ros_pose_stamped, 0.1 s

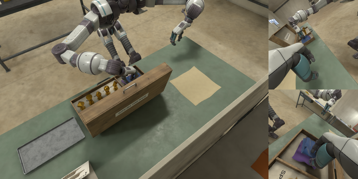R 694 -333 65, 1 0 -100, 0 100 0, 22, tips 21 37 153, 30 79 155, 6 79 154. L 631 179 134, 0 0 -100, -3 100 0, 42, tips 21 -27 153, 30 -89 154, 6 -89 155. Base. Camera 1421 -769 1056, -51 33 -79, 58 81 -4
right_pose: {position: {x: 0.6943, y: -0.3329, z: 0.0647}, orientation: {x: -0.001, y: 1.000, z: 0.000, w: 0.005}}
right_gripper: {position: 0.0220}
right_thumb: {thumb_x: 0.0212, thumb_y: 0.0368, thumb_z: 0.1533}
right_index: {index_x: 0.0298, index_y: 0.0792, index_z: 0.1550}
right_middle: {middle_x: 0.0057, middle_y: 0.0793, middle_z: 0.1543}
left_pose: {position: {x: 0.6314, y: 0.1790, z: 0.1339}, orientation: {x: 0.017, y: -1.000, z: 0.001, w: 0.002}}
left_gripper: {position: 0.0417}
left_thumb: {thumb_x: 0.0213, thumb_y: -0.0267, thumb_z: 0.1530}
left_index: {index_x: 0.0299, index_y: -0.0888, index_z: 0.1543}
left_middle: {middle_x: 0.0057, middle_y: -0.0888, middle_z: 0.1546}
base: {forward: 0.0000, left: 0.0000, turn_left: 0.000}

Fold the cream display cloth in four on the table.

right_pose: {position: {x: 0.6945, y: -0.3274, z: 0.0967}, orientation: {x: 0.003, y: 1.000, z: -0.003, w: 0.002}}
right_gripper: {position: 0.0218}
right_thumb: {thumb_x: 0.0213, thumb_y: 0.0366, thumb_z: 0.1533}
right_index: {index_x: 0.0298, index_y: 0.0790, index_z: 0.1550}
right_middle: {middle_x: 0.0057, middle_y: 0.0799, middle_z: 0.1548}
left_pose: {position: {x: 0.6412, y: 0.1876, z: 0.1379}, orientation: {x: 0.061, y: -0.998, z: 0.001, w: 0.002}}
left_gripper: {position: 0.0415}
left_thumb: {thumb_x: 0.0214, thumb_y: -0.0264, thumb_z: 0.1530}
left_middle: {middle_x: 0.0057, middle_y: -0.0880, middle_z: 0.1545}
base: {forward: 0.0000, left: -0.0001, turn_left: 0.000}
